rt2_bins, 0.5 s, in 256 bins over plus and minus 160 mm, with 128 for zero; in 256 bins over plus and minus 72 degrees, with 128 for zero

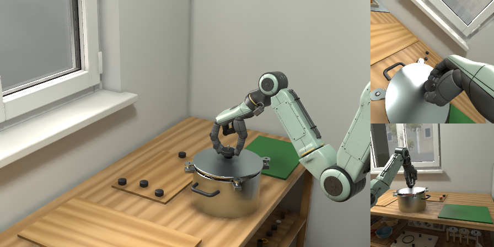R 555 68 972, 0 0 -100, 92 39 0, 35, tips 19 26 149, 30 81 150, 7 81 150, -13 52 67. Base. Camera -448 1210 1662, 67 -64 -37, -68 -73 2

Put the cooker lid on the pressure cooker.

0 129 128 118 128 128 128 210 128 128 128 128 128 128 128 128 128 128 128 128 128 128 128
